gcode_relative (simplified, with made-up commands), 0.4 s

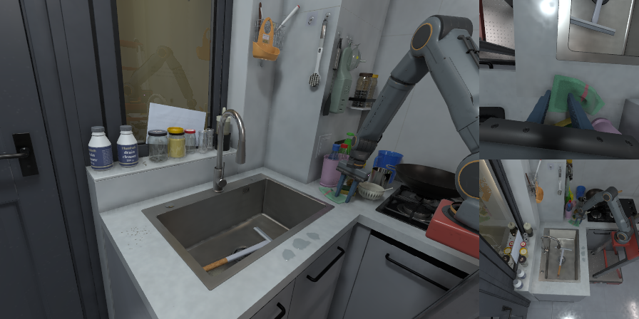R 448 -343 242, 11 -1 -99, 99 -9 11, 42. Camera 104 686 720, 68 -66 -33, -68 -73 8

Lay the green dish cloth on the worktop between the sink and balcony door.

G91 G1 X-2.4 Y-0.5 Z-0.1 A-0.1 B0.0 C0.0 S32.5
